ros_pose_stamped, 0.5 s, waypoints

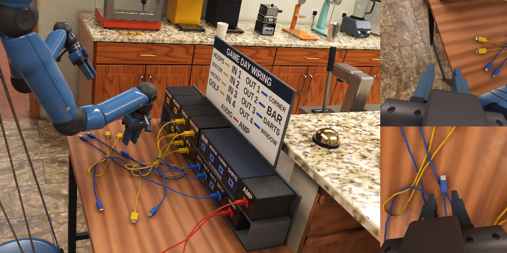R 468 49 877, -15 20 -97, 93 36 -7, 28. L 383 439 992, 52 -29 -81, -46 -89 2, 34. Base. Camera 79 -1300 1662, 38 81 -44, 92 -36 14
right_pose: {position: {x: 0.4683, y: 0.0488, z: 0.8775}, orientation: {x: -0.564, y: -0.816, z: -0.037, w: 0.120}}
right_gripper: {position: 0.0278}
left_pose: {position: {x: 0.3832, y: 0.4395, z: 0.9916}, orientation: {x: 0.925, y: -0.219, z: 0.299, w: 0.084}}
left_gripper: {position: 0.0338}
base: {forward: 0.0000, left: 0.0000, turn_left: 0.000}

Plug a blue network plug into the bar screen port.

right_pose: {position: {x: 0.4605, y: 0.0570, z: 0.8198}, orientation: {x: -0.602, y: -0.798, z: -0.010, w: 0.010}}
left_pose: {position: {x: 0.3833, y: 0.4395, z: 0.9916}, orientation: {x: 0.925, y: -0.219, z: 0.300, w: 0.084}}
